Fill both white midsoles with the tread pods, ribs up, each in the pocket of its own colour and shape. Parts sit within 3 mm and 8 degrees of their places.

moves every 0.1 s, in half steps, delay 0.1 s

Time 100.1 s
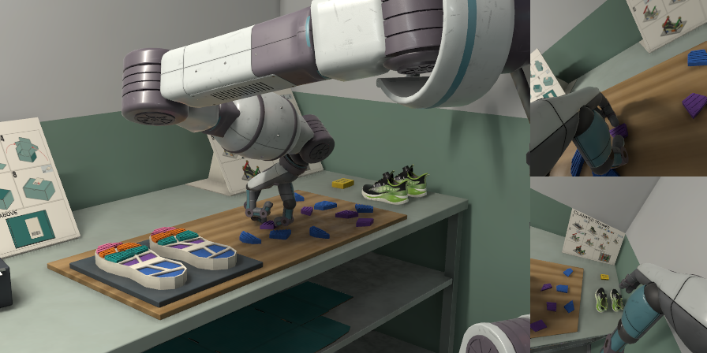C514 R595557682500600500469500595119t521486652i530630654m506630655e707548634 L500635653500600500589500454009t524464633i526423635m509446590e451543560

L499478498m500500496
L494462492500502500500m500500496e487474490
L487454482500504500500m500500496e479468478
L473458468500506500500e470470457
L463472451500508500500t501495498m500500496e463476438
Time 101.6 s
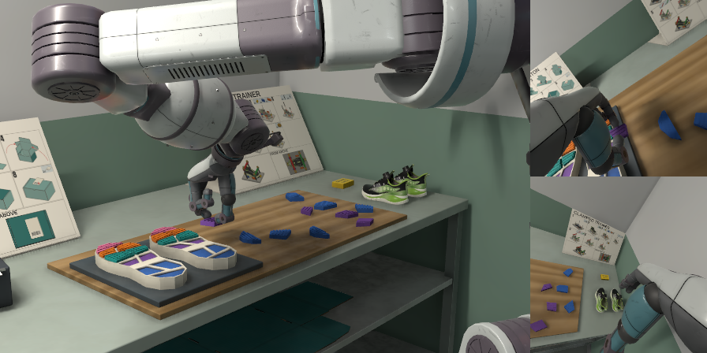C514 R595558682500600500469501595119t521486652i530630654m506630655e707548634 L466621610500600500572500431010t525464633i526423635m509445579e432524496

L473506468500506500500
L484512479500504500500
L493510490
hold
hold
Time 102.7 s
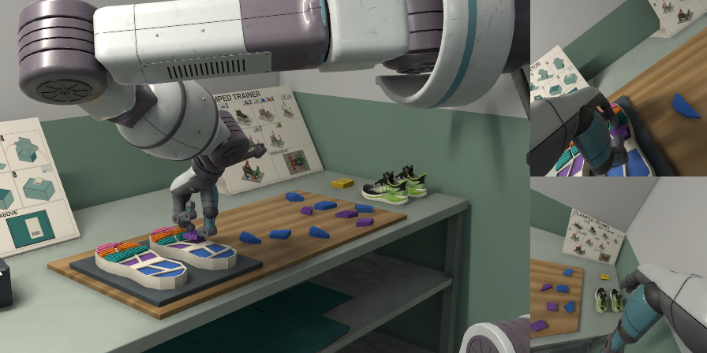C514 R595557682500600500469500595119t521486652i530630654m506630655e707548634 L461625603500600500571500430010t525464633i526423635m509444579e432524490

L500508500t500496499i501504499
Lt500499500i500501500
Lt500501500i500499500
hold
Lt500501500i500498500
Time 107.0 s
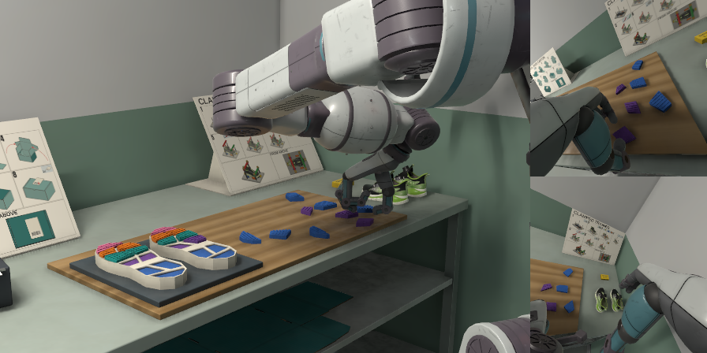C514 R595557682500600500469500595119t521486652i530630654m506630655e707548634 L557630660500600500595500468021t524471633i525413635m509446593e487555593

L498522501
L498522501
L500518500t500498500i500501500
L500512500t500495500i501505500
hold
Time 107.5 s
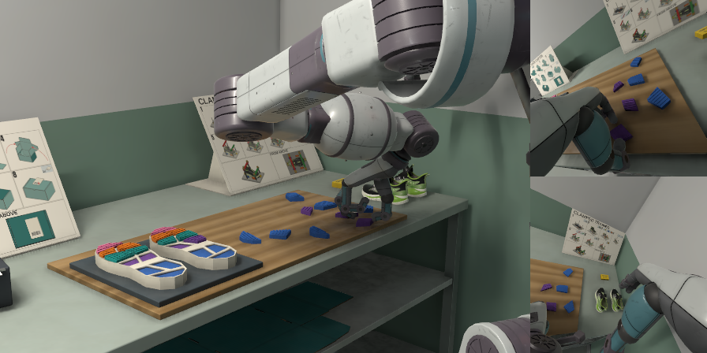C514 R595557682500600500469500595119t521486652i530630654m506630655e707548634 L557635660500600500595500468018t524469633i525415635m509446593e488558592

L500502500i501505500
Lt500498500i500505500
hold
Lt500501499i500501499
Lt500499498i500502498m500500497
L500492500t501497498i501504498m500501496
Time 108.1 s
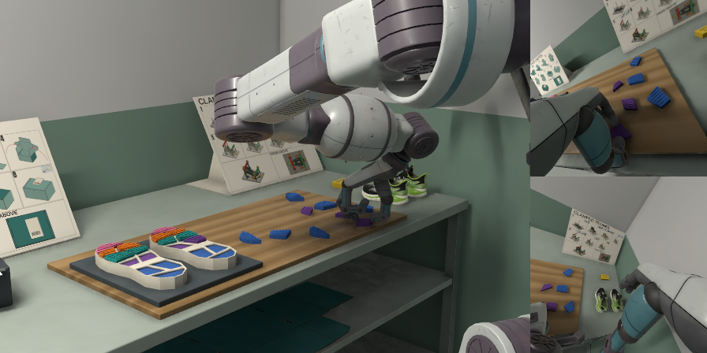C514 R595557682500600500469500595119t521486652i530630654m506630655e707548634 L556635660500600500595500468014t524467633i526420635m509446593e488558592

L499478498t500497499i500503499
L490466493500504500500t500496499i501505499m500500496e482476499
L478464484500512500500t500495499i501506499m500500496
L461474475500522500500t500495498m500500496
L441490462500532500500i501506498m500500496
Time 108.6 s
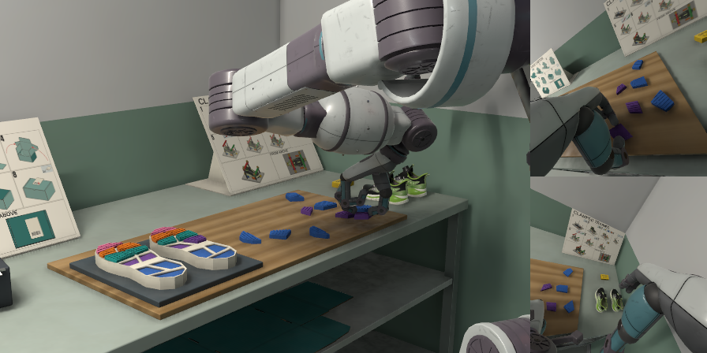C514 R595557682500600500469500595119t521486652i530630654m506630655e707548634 L554628658500600500593500462013t524466634i526420635m509446586e481552589

L420500448500544500500e398458424
L405500437500554500500m500500496e381446399
L397498430499558498500e376442376
L396498426499560498500m500499497e381444359
L397490427500560497500e390440345
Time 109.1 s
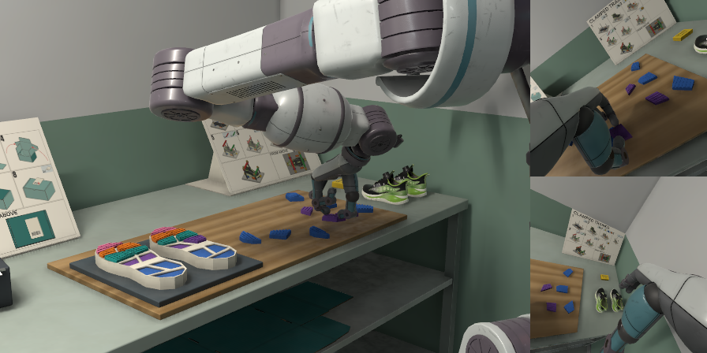C514 R595557682500600500469500595119t521486652i530630654m506630655e707548634 L531628643499600500568500426013t524466633i526420636m509446581e452540563

L397480430500560497500e403436332
L395474431500558497500m500499499e420434322
L396474428499558498500e436434320
L397476430499558498500
L400484435500556497500
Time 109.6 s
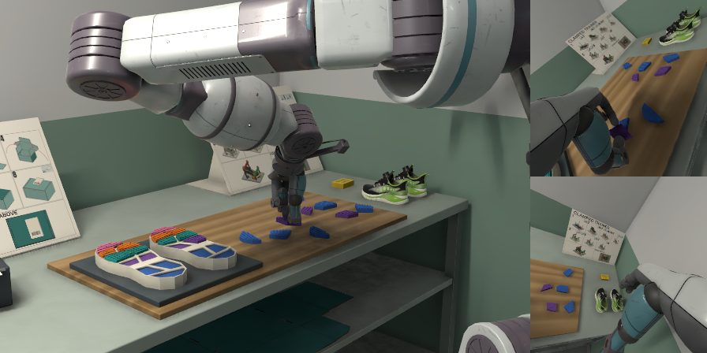C514 R595557682500600500469500595119t521486652i530630654m506630655e707548634 L505623625499600500521500402013t524466633i526420636m509444579e433524519

L408490442500552497500
L420494450500544497500
L432498456499538498500
L435500461499534498500
L438500464499534498500
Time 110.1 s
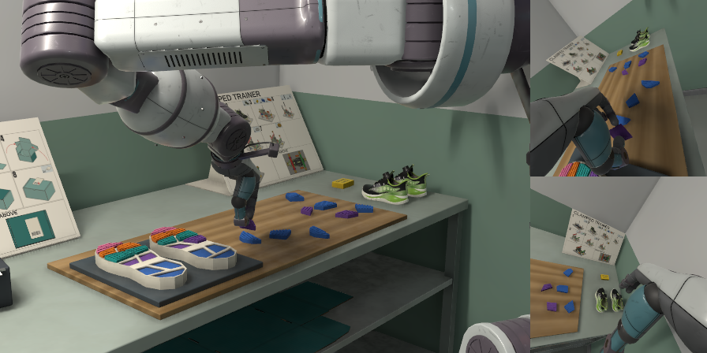C514 R595557682500600500469500595119t521486652i530630654m506630655e707548634 L484621610499600500479500402013t524466633i526420636m509444579e431518491

L439500463499532498500
L442500463500530500500
L442500463500532500500
L440502460497534500500
L436500458497536500500
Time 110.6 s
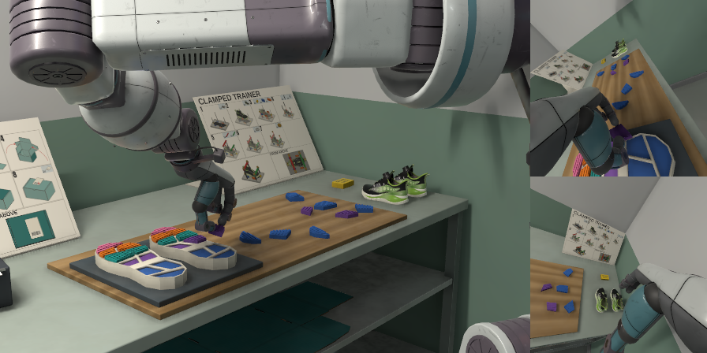C514 R595557682500600500469500595119t521486652i530630654m506630655e707548634 L469621601500600500452500412013t524466633i526420636m509444579e433517479

L433500458500538500500
L425502451500544500500
L418500444499548498500
L422500446497546500500
L432500456497538500500
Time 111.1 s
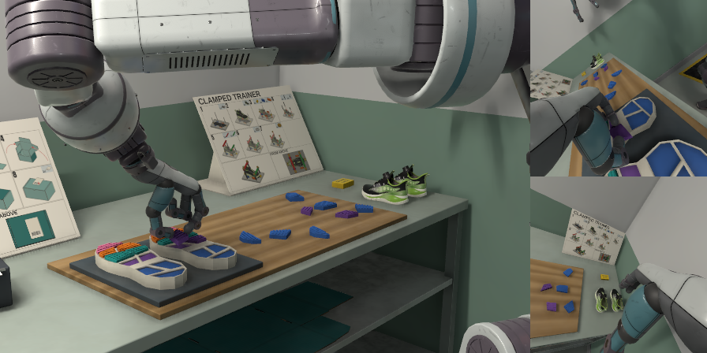C514 R595557682500600500469500595119t521486652i530630654m506630655e707548634 L450621588500600501423501436013t524466633i526420636m509444579e434517474

L451506469497528500500
L467510480498520501500
L484510489497512502500
hold
hold
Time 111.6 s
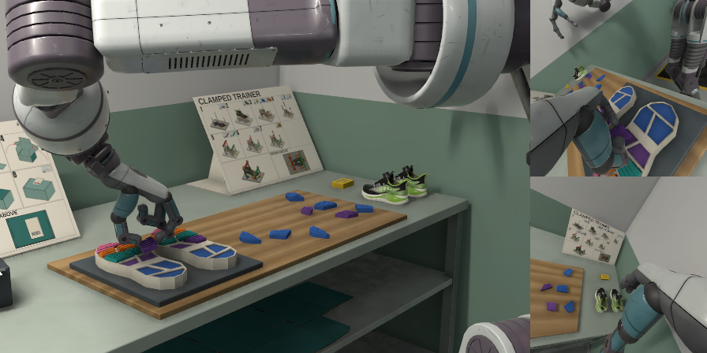C514 R595557682500600500469500595119t521486652i530630654m506630655e707548634 L441622582500600501412501453013t524466633i526420636m509444579e434517476

L499510498493498498500
L497518500488498494500
L498522501489500496500
L500518503493500498500
L500512500
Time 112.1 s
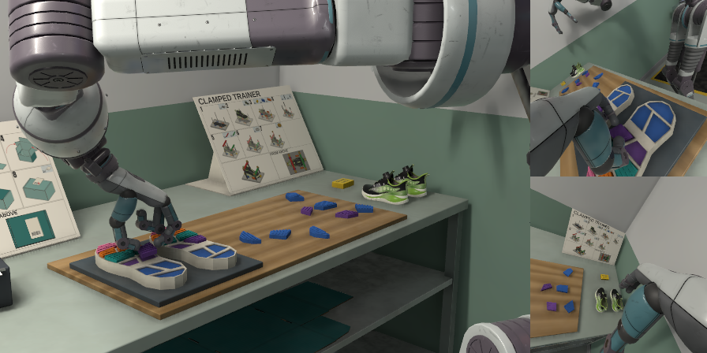C514 R595557682500600500469500595119t521486652i530630654m506630655e707548634 L440625581503600494412500452013t524466633i526420636m509444579e433518481

L500506500t500496499i500505498
L502504499t500499499i500502499
Lt500501500i500499500
hold
L498500501t500502500i500499500
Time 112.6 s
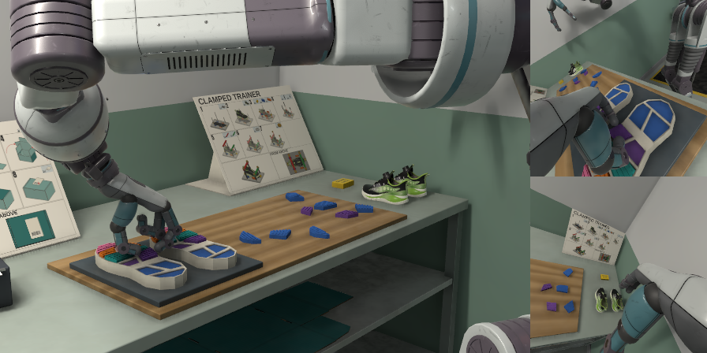C514 R595557682500600500469500595119t521486652i530630654m506630655e707548634 L441627581503600493412499452014t524467633i526419636m509444579e433518482

Lt500503500i500496500m500501504
Li499496500m500500507
Lt500501500m500500507
Lm500500508
Lm500500506
